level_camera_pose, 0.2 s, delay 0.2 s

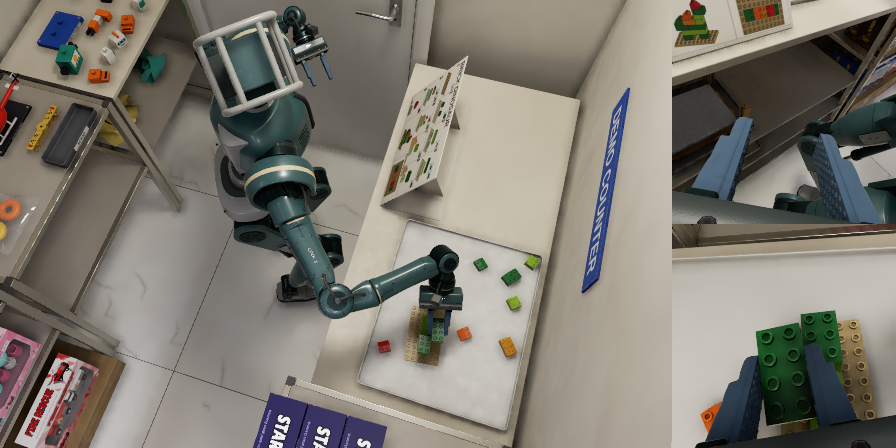R 194 1635 392, -5 70 -71, -100 0 7, 31. L -124 1598 1193, 38 47 -80, -90 0 -43, 46. Base. Camera 1741, -4 92 40, 100 5 0
R549909348495570429400500507031 L469899548538547420410500457046 B500500500

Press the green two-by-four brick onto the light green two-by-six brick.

R543911354487571431402500518000
